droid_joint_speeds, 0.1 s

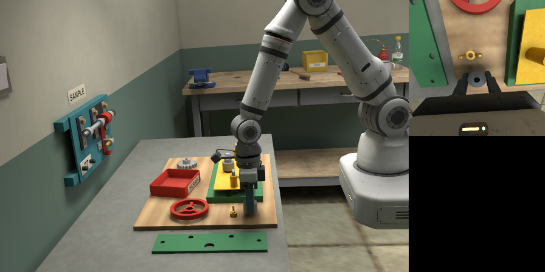R joints -19 29 128 0 24 18, 446 132 44, 0 0 -100, 3 -100 0, 40. Torso joints 509. Base. Camera 389 1242 589, 15 -95 -29, -99 -13 -8

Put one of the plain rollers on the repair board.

[-0.02, 0.05, 0.01, -0.03, -0.05, 0.05, 1.00, 0.000, 0.000, 0.000, 0.00]
